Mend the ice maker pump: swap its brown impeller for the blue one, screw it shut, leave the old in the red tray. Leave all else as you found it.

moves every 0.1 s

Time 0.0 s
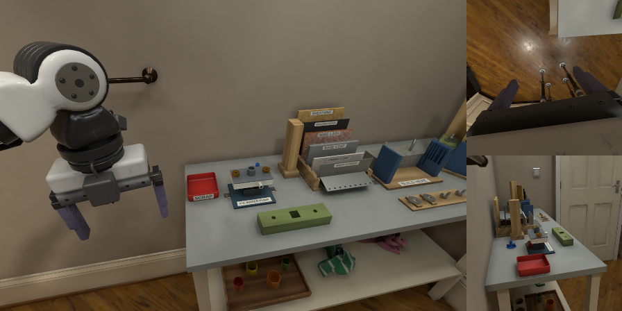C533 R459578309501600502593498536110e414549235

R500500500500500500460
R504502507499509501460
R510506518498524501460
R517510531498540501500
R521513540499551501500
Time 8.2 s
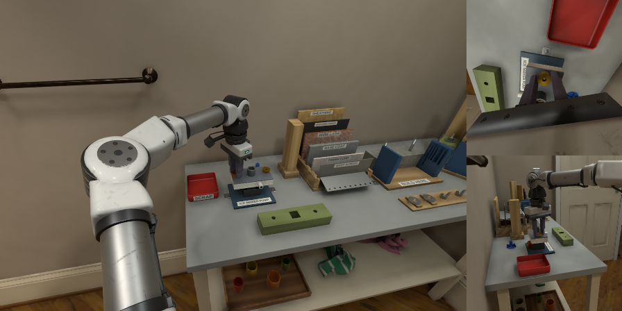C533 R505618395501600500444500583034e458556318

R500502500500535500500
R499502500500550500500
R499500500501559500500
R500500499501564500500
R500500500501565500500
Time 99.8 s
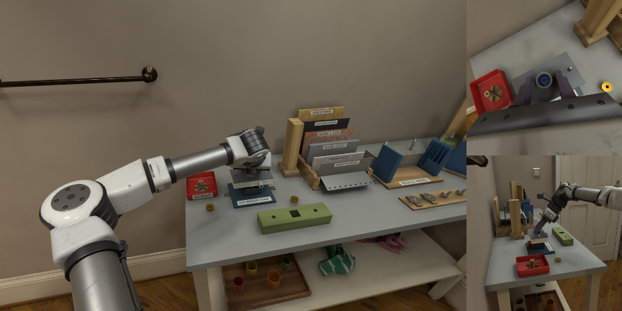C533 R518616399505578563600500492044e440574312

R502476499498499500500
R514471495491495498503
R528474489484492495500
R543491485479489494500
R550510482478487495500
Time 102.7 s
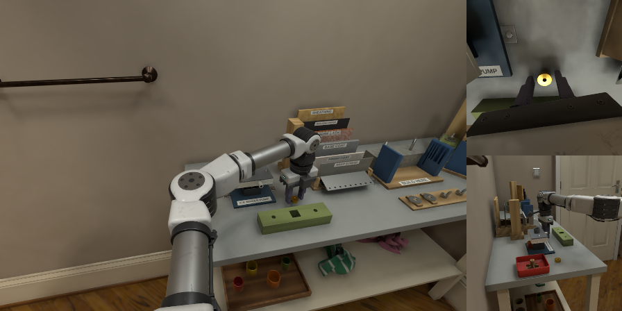C533 R555639386500600500593500537039e483583331

hold
hold
hold
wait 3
R499487500500491500500
R497473501500479500500
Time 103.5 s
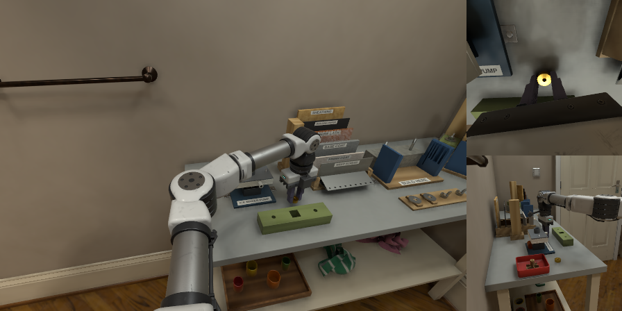C533 R555638386500600500591500541026e483582331

R491459505500463500500
R483454510499450500500
R473454516499442501500
R466459519499440501500
R462465522500440500500
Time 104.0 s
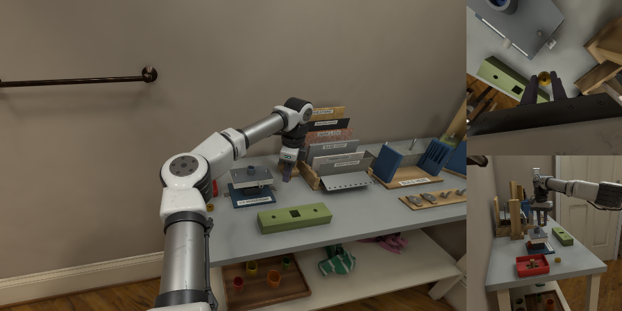C533 R545617392500600500531500595026e481570330

R461471523500442500500
R466477520499451500500
R474483515499463500500e499494499
R486490508500480501500
hold
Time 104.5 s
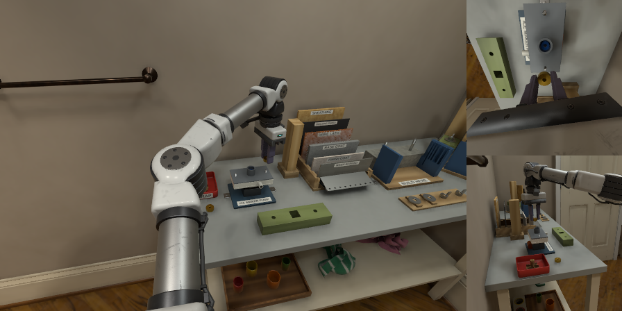C533 R530606400500600500458500591026e479566328

R500500500500499500500
R500500500500500500500
R500500500
R501505500500499500500
R501514500500495500500
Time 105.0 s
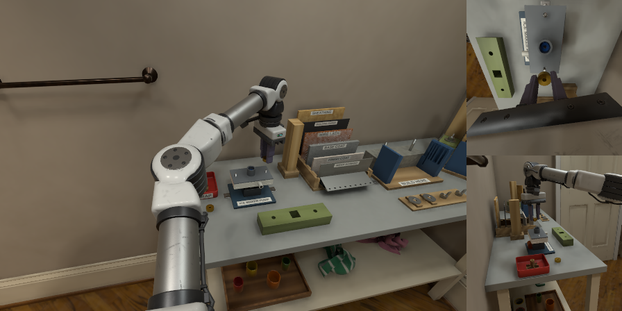C533 R530607400500600500457500590026e479566328

R501519501500493500500
R501519501500493500500
R501515500500495500500
R500512500
R500509500
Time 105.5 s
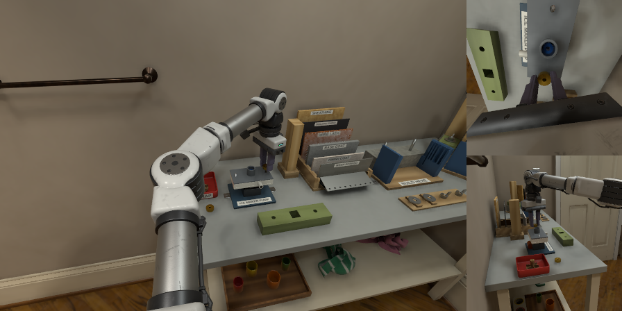C533 R531615400500600500449500586026e478570329

R500507500
R500505500
hold
hold
R500502500500512500500
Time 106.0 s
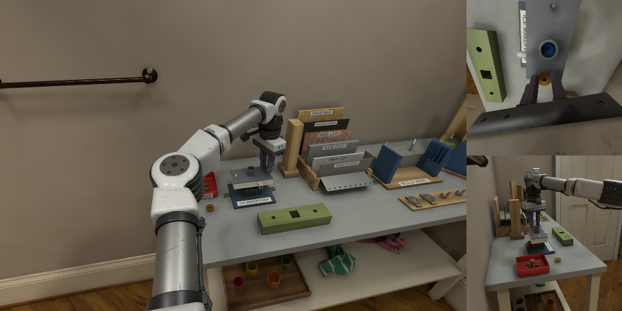C533 R531617400500600500449500586026e477570329

R500502500500526499500
R500502500500544499500
R500502500501556500500
R500502500501563500500
R500502499501564500500
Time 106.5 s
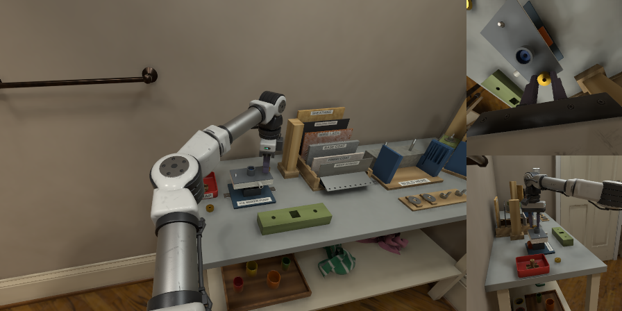C533 R531617400500600500531500595026e477571329

R500502499501565500500
R500502499500565500500
R500502499500565500500
R499502499500565499500
R499502498500565499500
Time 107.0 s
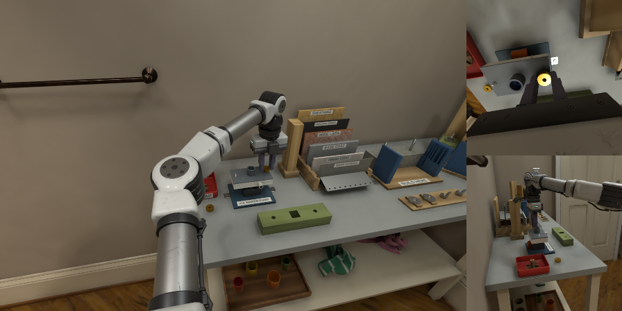C533 R531617401500600500599500515026e477572329

R499502498500565500500
R499502498500564500500
R499502498500564500500
R498502498500565500500
R498502498500565500500
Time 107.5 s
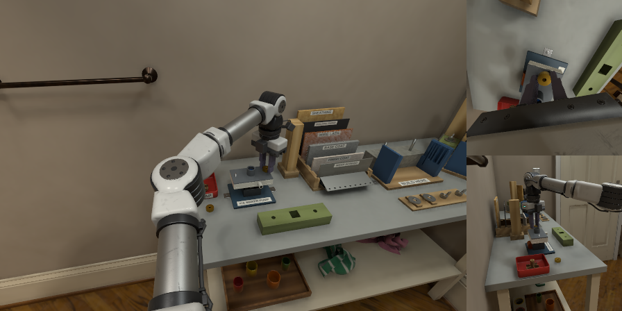C533 R531617401501600500559500419026e477573329

R498502498500565500500
R498502498500564500500
R498502499501564501500
R498502499501565501500
R498502499501565501500
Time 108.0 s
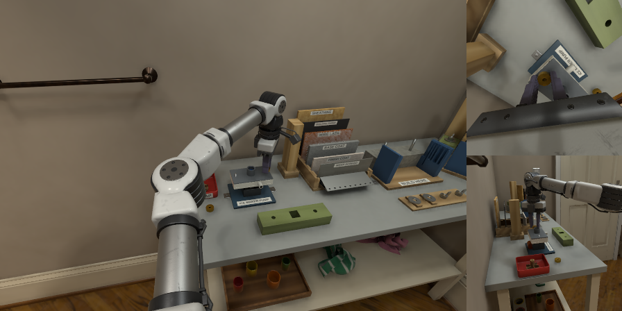C533 R531617400500600500454500411026e477574329

R498502499501565500500
R498502499501564500500
R498502499501564500500
R498502500500564500500
R498502500500563500500
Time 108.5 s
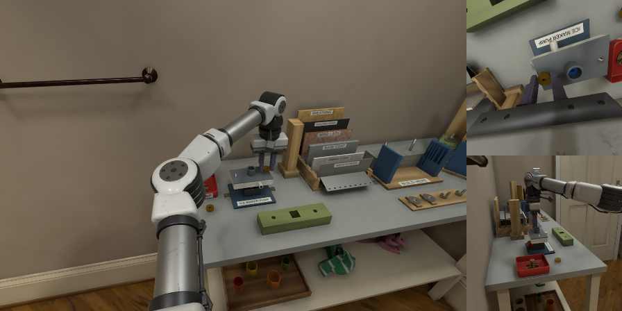C533 R531617400500600500400500500026e477574330

R498502500500553500500
R499502500501539500500
R499502499500522500500
R499502499500509500500
hold
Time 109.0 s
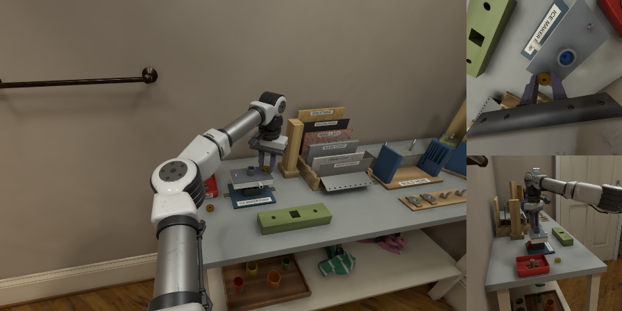C533 R531617400500600500411500545026e477574330

hold
R499502500500501500510
R499502500500499500500
R499502500500489500500
R499502500499476500500e501503501
R499502500499459500500
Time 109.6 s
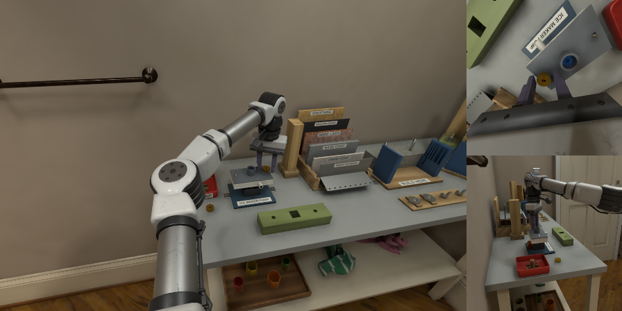C533 R531618400500600500403500525036e477575330

R500500500499446500500
R500499499499439501500
R500500500499438501500
R500500500500438500500
R500500500500438500500
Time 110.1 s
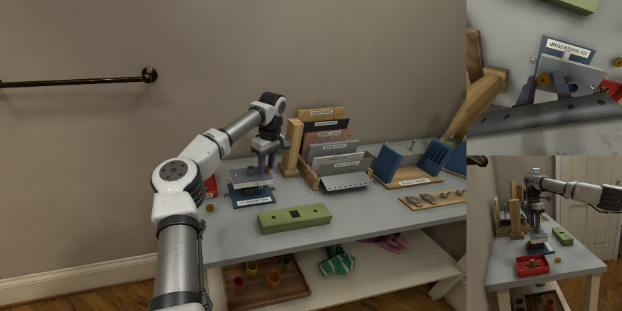C533 R531617400500600500429500429036e477574329

R500500500499438500500e500501500
R500500500499437500500
R500500500499437500500
R500500500500438500500
R500500500500438500500
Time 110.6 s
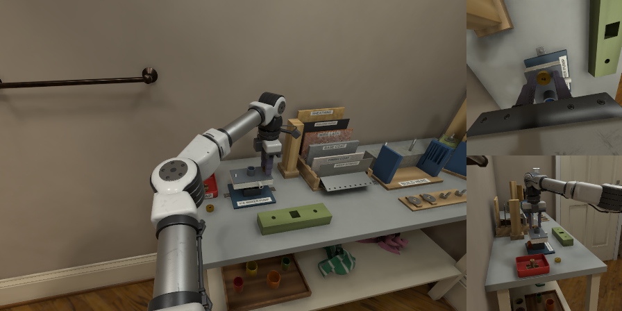C533 R531618400500600500528500404036e477574329

R500500500500438500500
R500500500499438500500
R500500500499438500500e501502501
R500500500499438500500
R500500500499438500500
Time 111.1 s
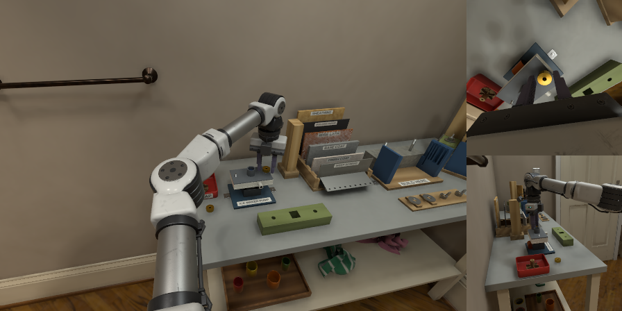C533 R531618400500600500598500479036e477574329

R500500501500437500500
R500500501500437501500
R500500500499438500500
R500500500499438500500
R499500500499438500500
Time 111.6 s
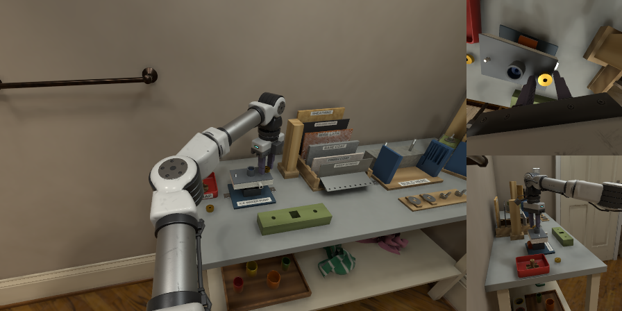C533 R531618400500600500565500576036e477573329

R500500500499440500500
R500500500500450500500
R500500500500463500465
R500500500500480500500
R500500500499495500500
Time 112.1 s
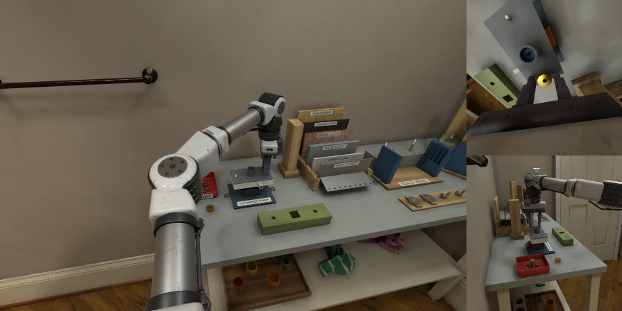C533 R531618400500600501505499600036e476571329

R500500500500516500500
R501500500500534500500
R501501499501550500500
R501501499501559500500
R500501499501564500500
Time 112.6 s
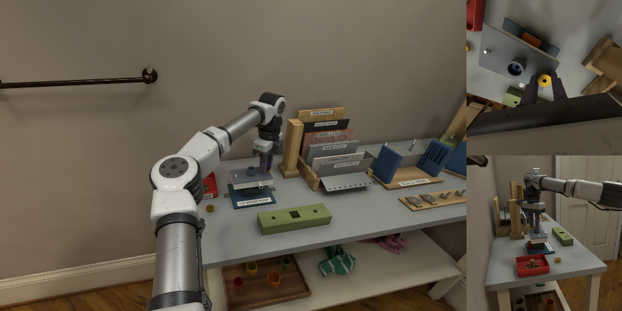C533 R531618401500600500569500572026e477572329

R500501498500566500500
R500501498500566500500
R500501497500566500500
R499501497500566500500
R499501497500566500500
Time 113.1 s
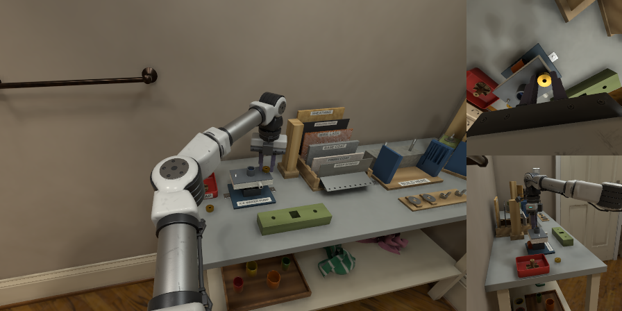C533 R531618401500600501595500469026e477573329

R498501497500566500500e498506501
R498501497500566500500
R498501497500566500500
R497501498500566501500
R497501498500565501500
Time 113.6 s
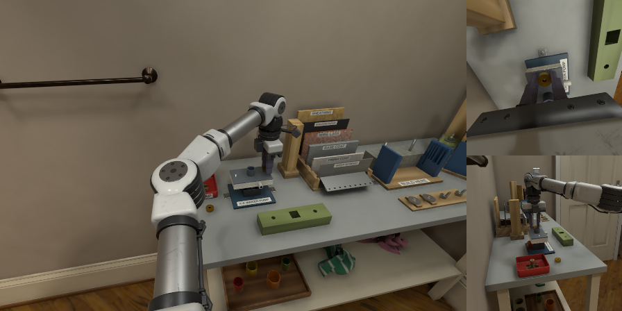C533 R532618400501600500513500401026e477574329

R497501498500565501500
R497501499501565501500
R497501499501566501500
R497501500501566500500
R497501500501566500500
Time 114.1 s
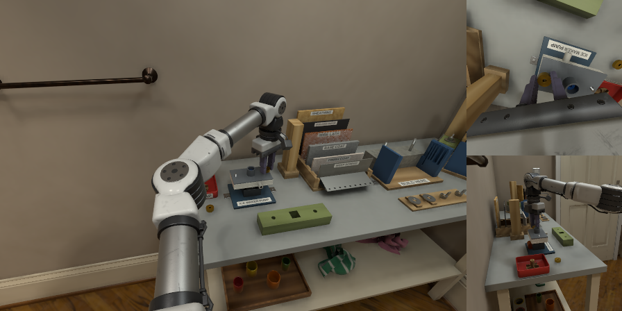C533 R531618400500600499417500445026e478575330

R497501500501565500500
R498501500502564500500
R498501501501557500500
R498501501501547500500
R499501501500528500500
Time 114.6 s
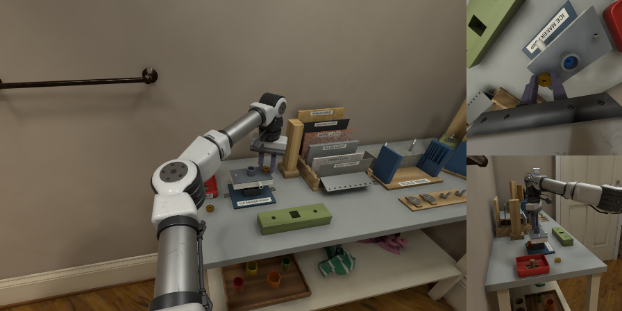C533 R531618400500600500407500536026e477575330

hold
R499500500500502500500
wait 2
R499500500500500500510
R499500501500498500509
R499500501500484500500
